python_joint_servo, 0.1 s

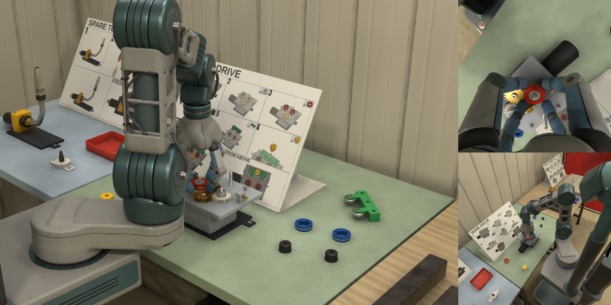R joints 46 -78 -3 133 0 50 26, 404 19 936, 1 0 -100, 100 9 1, 47, tips 0 -33 158, 32 0 157, 0 33 158, -31 0 157. Torso joints 575. Base. Camera -474 -1022 1631, 62 66 -42, 73 -68 -1
arm.servo_j([0.807, -1.354, -0.059, 2.315, 0.003, 0.873, 0.453])
arm.gripper.move(0.047)
arm.move_thumb(0.000, -0.033, 0.158)
arm.move_index(0.032, 0.000, 0.157)
arm.move_middle(0.000, 0.033, 0.158)
arm.move_ring(-0.031, 0.000, 0.157)
torso.move(0.575)
base.move(0.000, 0.000, 0.000)

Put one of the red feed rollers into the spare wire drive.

arm.servo_j([0.808, -1.354, -0.060, 2.315, 0.003, 0.874, 0.453])
arm.gripper.move(0.048)
arm.move_thumb(0.000, -0.033, 0.157)
arm.move_index(0.034, 0.000, 0.157)
arm.move_middle(0.000, 0.033, 0.157)
arm.move_ring(-0.036, 0.000, 0.158)
